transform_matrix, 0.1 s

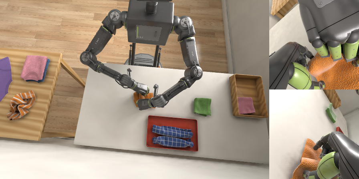R 442 12 47, 22 11 -97, -10 99 9, 38, tips 16 10 125, 15 82 125, 6 44 74, -10 41 66, -21 39 59. L 530 24 44, -2 8 -100, -10 99 8, 37, tips 15 -11 124, 15 -83 125, 6 -44 74, -10 -40 66, -22 -39 60. Base. Camera 750 -16 1125, -29 -3 -96, -12 99 0
right matrix: -0.969 -0.102 0.223 0.442 -0.077 0.990 0.115 0.012 -0.233 0.094 -0.968 0.047; gripper: 0.038; thumb: 0.016 0.010 0.125; index: 0.015 0.082 0.125; middle: 0.006 0.044 0.074; ring: -0.010 0.041 0.066; little: -0.021 0.039 0.059
left matrix: -0.995 -0.098 -0.024 0.530 -0.100 0.992 0.080 0.024 0.016 0.082 -0.996 0.044; gripper: 0.037; thumb: 0.015 -0.011 0.124; index: 0.015 -0.083 0.125; middle: 0.006 -0.044 0.074; ring: -0.010 -0.040 0.066; little: -0.022 -0.039 0.060
base: 0.000 0.000 0.000

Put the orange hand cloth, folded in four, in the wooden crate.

right matrix: -0.969 -0.102 0.227 0.442 -0.088 0.994 0.073 0.012 -0.233 0.050 -0.971 0.053; gripper: 0.037; thumb: 0.016 0.010 0.124; index: 0.015 0.082 0.126; ring: -0.010 0.041 0.065; little: -0.022 0.039 0.060
left matrix: -0.995 -0.099 -0.019 0.530 -0.099 0.995 0.028 0.025 0.016 0.030 -0.999 0.051; thumb: 0.015 -0.010 0.125; index: 0.015 -0.082 0.125; ring: -0.010 -0.040 0.065; little: -0.021 -0.039 0.060
